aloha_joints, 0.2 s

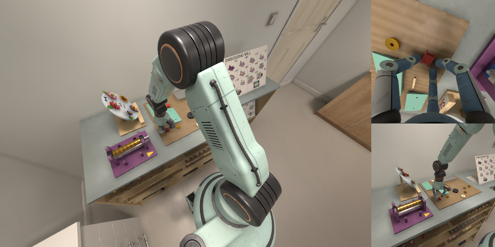R joints -12 34 109 -2 32 -66, 460 99 38, 0 0 -100, 18 98 0, 28, tips 0 -37 146, 12 7 147, -12 7 146. Torso joints 309. Base. Camera 33 176 691, 50 -27 -82, -47 -88 0
[-0.206, 0.598, 1.897, -0.031, 0.554, -1.156, 0.19, 0.000, -0.037, 0.146, 0.012, 0.007, 0.147, -0.012, 0.007, 0.146, 0.309, 0.000, 0.000, 0.000]

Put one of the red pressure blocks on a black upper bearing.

[-0.204, 0.624, 1.899, -0.032, 0.524, -1.156, 0.20, 0.000, -0.037, 0.146, 0.012, 0.007, 0.147, -0.012, 0.006, 0.146, 0.309, 0.000, 0.000, 0.000]
